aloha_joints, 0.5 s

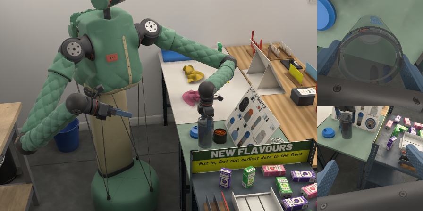R joints 33 45 -8 119 -78 79 -53, 689 -247 1266, 20 87 -45, 94 -3 35, 110. L joints 48 52 -55 120 -113 101 127, 646 247 988, 0 0 -100, 93 -36 0, 91. Torso joints 794. Base. Camera 1848 -758 2074, -73 43 -53, 53 85 -4
[0.831, 0.909, -0.969, 2.101, -1.965, 1.756, 2.215, 0.83, 0.571, 0.777, -0.144, 2.069, -1.367, 1.385, -0.926, 1.00, 0.794, 0.000, 0.000, 0.000]

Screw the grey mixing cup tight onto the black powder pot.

[0.794, 1.085, -0.813, 2.146, -1.835, 1.783, 2.668, 0.77, 0.599, 0.643, -0.346, 2.083, -1.481, 1.360, -0.759, 1.00, 0.794, 0.000, 0.000, -0.001]
